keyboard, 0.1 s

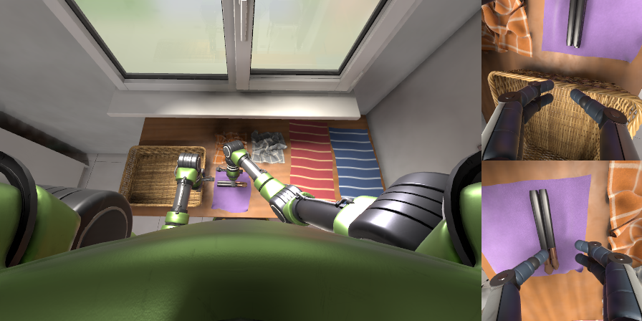R -36 955 273, -1 100 4, 5 -4 100, 40, tips 0 -29 145, 12 28 147, -12 28 147. L -202 895 242, 0 96 28, -5 28 -96, 24, tips 0 22 145, 12 -20 146, -12 -20 146. Base. Head 0 69. Camera 1027, 0 93 36, 100 0 0

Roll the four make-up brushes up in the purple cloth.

R> d10 w5 x1 L> d7 f5 w9 k1
